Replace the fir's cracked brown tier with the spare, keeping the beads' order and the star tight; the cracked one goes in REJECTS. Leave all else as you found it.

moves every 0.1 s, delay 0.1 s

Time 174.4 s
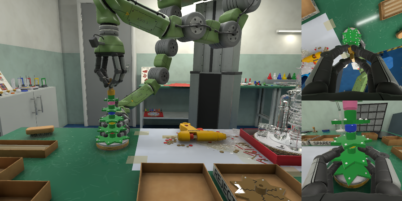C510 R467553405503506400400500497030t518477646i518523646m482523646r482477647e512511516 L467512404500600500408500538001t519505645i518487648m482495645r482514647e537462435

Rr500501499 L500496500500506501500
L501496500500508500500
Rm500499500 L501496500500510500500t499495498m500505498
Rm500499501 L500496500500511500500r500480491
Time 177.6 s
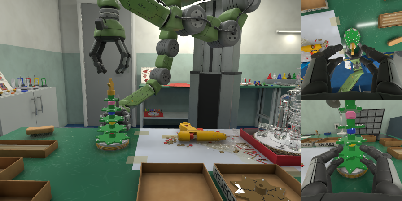C510 R467550415504501400400501496040t518472647i518528646m482530647r482470646e516512522 L468499402499600500402499517044t519530646i518470647m482469647r482530647e538455433

R499491539 L528500470
R499485536 L528502471
R499483530 L522501477
R500486521 L515501485
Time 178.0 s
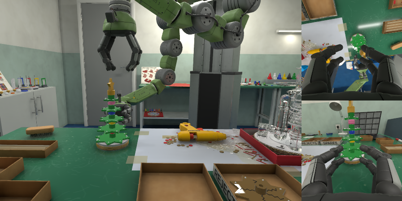C510 R466547431504501400400501496040t518472647i518528646m482528646r482472647e524513529 L479498391499600500402499517044t519530646i518470647m482470646r482530647e544455429

R500492512 L508500493
L504500498
hold
hold
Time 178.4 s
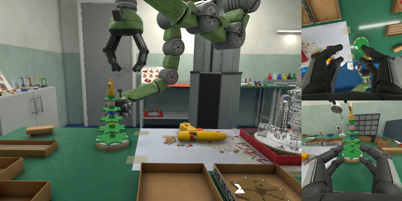C510 R466543437504500400400500496040t518472647i518528646m482528646r482472647e527513531 L483498386499600500402499518044t519530646i518470647m482470646r482530647e546455427

R501499500
hold
hold
R501499500 L502501501
hold
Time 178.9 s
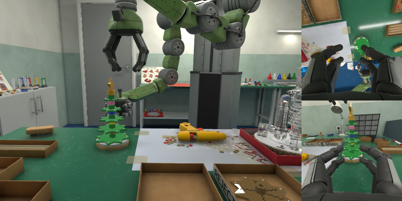C510 R466543437504500400400500496040t518472647i518528646m482528646r482472647e527513531 L483498387499600500402499518044t519530646i518470647m482470646r482530647e546455427

hold
hold
hold
hold
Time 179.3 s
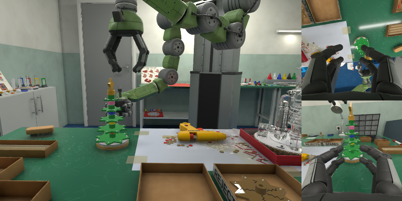C510 R466543437504500400400500496040t518472647i518528646m482528646r482472647e527513531 L483499387499600500402499517044t519530646i518470647m482470646r482530647e546456427

hold
hold
hold
hold
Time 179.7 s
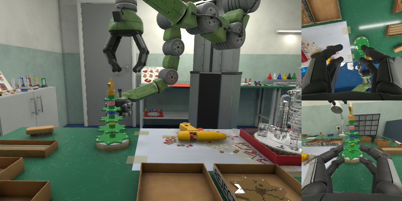C510 R466543437504500400400500496040t518472647i518528646m482528646r482472647e527513531 L483498387499600500402499517044t519530646i518470647m482470646r482530647e546456427

done
